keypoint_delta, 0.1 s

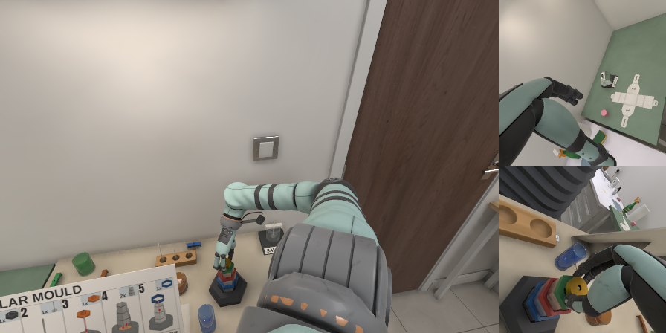R -68 645 451, 0 100 0, -48 0 -88, 22, tips 13 22 104, 20 56 105, 5 57 105. L -472 189 -399, 0 100 0, 92 0 -39, 81, tips 13 10 103, 18 -89 104, 3 -90 105. Base. Head -67 33. Camera 787, 0 55 83, 100 0 0

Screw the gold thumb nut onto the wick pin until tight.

R500500500494500486506500514t502520493i498490497m500489496 L500500500 B500500500 E500500
